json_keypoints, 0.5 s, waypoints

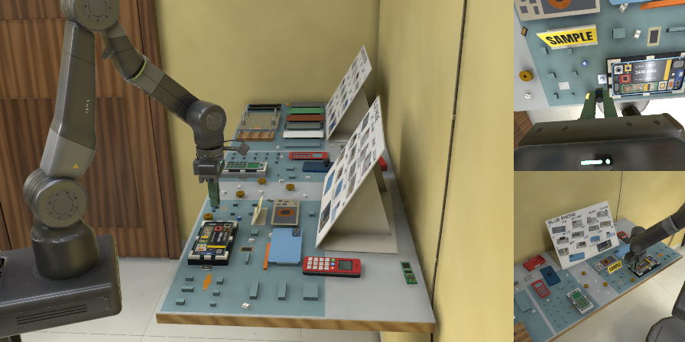R 436 58 71, 1 -1 -100, -37 -93 1, 12. Base. Camera 222 -1244 712, 23 89 -39, 96 -26 -4
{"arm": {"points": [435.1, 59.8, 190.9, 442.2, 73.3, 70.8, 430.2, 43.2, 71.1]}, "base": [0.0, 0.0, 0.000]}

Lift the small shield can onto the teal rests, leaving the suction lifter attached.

{"arm": {"points": [464.9, 111.2, 158.1, 469.3, 119.9, 38.0, 462.1, 101.3, 38.1]}, "base": [-0.2, 0.0, 0.000]}
